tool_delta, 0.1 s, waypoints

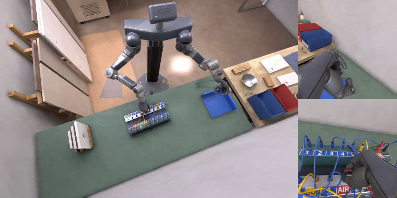R 19 1179 330, 40 91 -5, -4 -4 -100, 0, tips 15 37 124, 16 55 126, 7 45 65, -10 42 58, -21 41 53. L 554 958 388, -17 64 -75, -98 0 22, 14, tips 17 -26 107, 18 -68 108, 7 -44 74, -10 -40 66, -22 -39 60. Base. Camera 2131, 1 94 35, 100 -1 0

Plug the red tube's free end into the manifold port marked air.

R498498505503487501501t501508498i502491497m500500500r500500500l500500500 L500500500500501501501t501501500i500500500m500500500r500500500l500499499 B500499500
